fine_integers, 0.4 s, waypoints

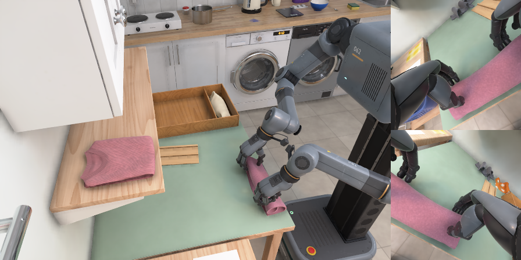R 485 -4 867, -11 3 -99, 99 1 -11, 38, tips 17 19 124, 26 74 125, 6 74 125, -13 40 67. L 479 161 866, -12 -4 -99, -99 -2 12, 39, tips 17 -19 124, 26 -74 125, 6 -75 125, -13 -40 67. Base. Camera 803 715 1699, -10 -76 -64, -98 17 -5
48497,-376,86701,-21417,-21523,832,3808,1652,1948,12373,2599,7396,12481,560,7416,12475,-1310,4023,6683,47868,16148,86633,21654,-21209,-850,3884,1675,-1913,12363,2602,-7443,12512,560,-7451,12484,-1310,-4021,6672,0,0,0

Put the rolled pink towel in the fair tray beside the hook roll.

47834,-392,88624,-22006,-22172,-502,4703,1649,1405,12372,2612,7932,12483,560,7875,12478,-1352,4056,6613,47319,16161,88645,22213,-21803,396,4663,1671,-1391,12363,2615,-7875,12514,560,-7886,12486,-1352,-4052,6599,-22,0,1
